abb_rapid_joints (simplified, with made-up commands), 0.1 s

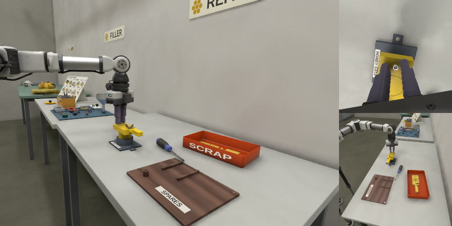R joints -73 93 88 99 87 92 -127, 716 203 93, -1 1 -100, 98 18 0, 17. Torso joints 624. Base. Camera 237 -450 285, 76 62 -19, 64 -77 4
MoveAbsJ [-72.6,93.1,88.1,99.5,87.0,92.0,-127.5], v10, fine, tool0;
g_MoveTo 17.4;
Set_torso [624.3];
Set_base [0.0,0.0,0.0];

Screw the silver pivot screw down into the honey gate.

MoveAbsJ [-72.4,94.0,88.8,99.3,86.3,91.5,-155.0], v40, fine, tool0;
Set_base [-0.1,0.1,0.0];
